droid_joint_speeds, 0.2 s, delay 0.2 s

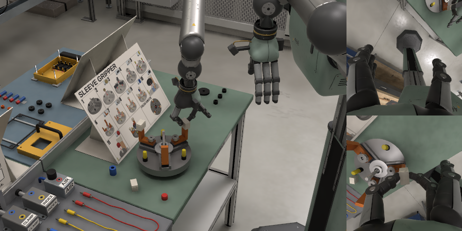R joints 101 17 -120 105 -71 1 -28, 478 -113 151, 4 -15 -99, -91 -42 3, 14, tips 0 -17 143, 23 83 144, 0 15 145, -23 89 140. L joints 133 38 -87 140 -80 44 -73, 312 131 438, 0 0 -100, 0 -100 0, 126, tips 0 76 145, 23 -74 147, 0 -74 147, -23 -74 147. Torso joints 873. Base. Camera 697 1175 1119, -11 -80 -59, -99 14 -1

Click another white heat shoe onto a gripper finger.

[0.00, 0.00, 0.00, 0.00, 0.00, 0.00, 0.00, 1.00, 0.000, 0.000, 0.000, 0.000, 0.000, 0.000, 0.000, 0.000, 0.000, 0.000, 0.000, 0.000, 0.00, 0.00, 0.00, 0.01, 0.00, 0.00, 0.01, 0.00, 0.000, 0.000, 0.000, 0.000, 0.000, 0.000, 0.000, 0.000, 0.000, 0.000, 0.000, 0.000, 0.002, 0.000, 0.000, 0.00]
